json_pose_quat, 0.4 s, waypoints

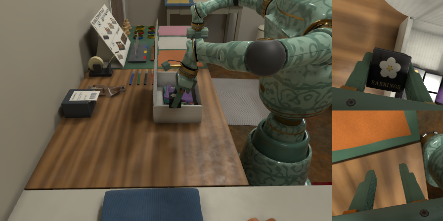R 418 -368 113, 0 -1 -100, -100 1 0, 35. L 551 175 125, 33 1 -94, 0 -100 -1, 45. Base. Camera 581 996 648, 0 -82 -57, -100 0 0
{"right": {"position": [0.418, -0.368, 0.113], "rotation": [0.003, 0.702, -0.712, 0.004], "gripper": 0.035}, "left": {"position": [0.551, 0.175, 0.125], "rotation": [0.003, -0.986, -0.002, -0.169], "gripper": 0.045}, "base": [0.000, 0.000, 0.000]}

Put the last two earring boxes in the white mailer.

{"left": {"position": [0.569, 0.085, 0.114], "rotation": [0.003, -0.985, -0.002, -0.173], "gripper": 0.042}}
